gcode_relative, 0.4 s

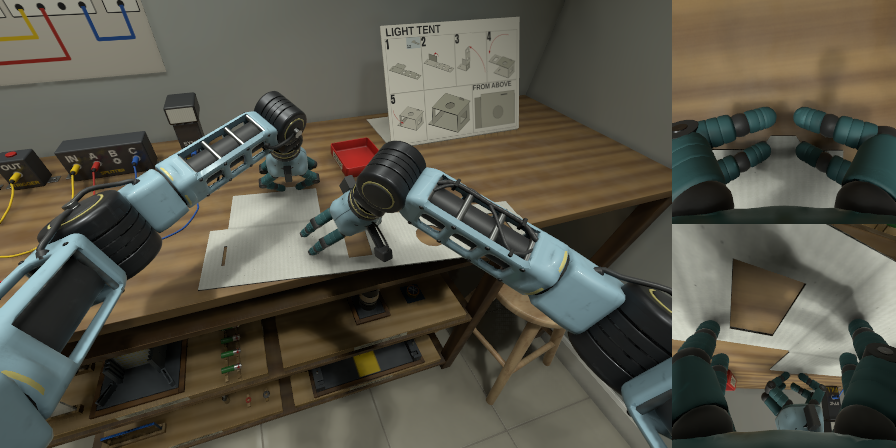R 538 101 24, 39 36 -85, -69 73 0, 112, tips 18 -66 131, 19 66 131, -19 66 131, -19 -66 131. L 679 251 5, 39 15 -91, 37 -93 0, 12, tips 19 15 108, 19 -14 108, -19 -19 110, -19 18 110. Base. Head 13 43. Camera 133 19 428, 71 16 -69, 22 -98 0

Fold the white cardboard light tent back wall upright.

T2 G91 G1 X-2.4 Y-0.4 Z18.7 A2.7 B-6.2 C-0.2 S14.4
T2 M100 (middle) 0.0 3.3 -1.3
T2 M100 (ring) 0.0 -3.1 -1.2
